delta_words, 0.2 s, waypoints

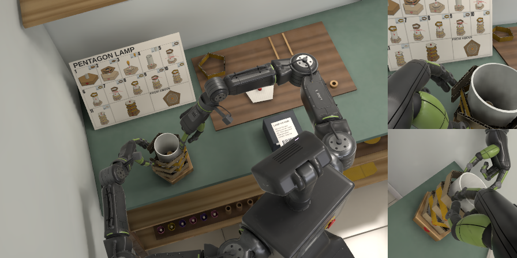R -142 1567 787, 0 100 0, -87 0 -49, 0, tips 33 78 95, 29 110 121, 6 40 65, -10 38 59, -22 38 54. L -311 1581 731, 55 81 21, 35 0 -94, 57, tips 15 -10 125, 23 -83 126, 6 -82 125, -10 -40 66, -22 -39 60. Base. Camera 1740, -8 88 46, 100 9 0

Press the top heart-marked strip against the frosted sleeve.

R tipaway 1t500500500i499498501m500500500r500500500l500499501 L left 1 down 1 tipaway 0 close 17t500489499i500506500m500504499r500500496l501500496 B500500499
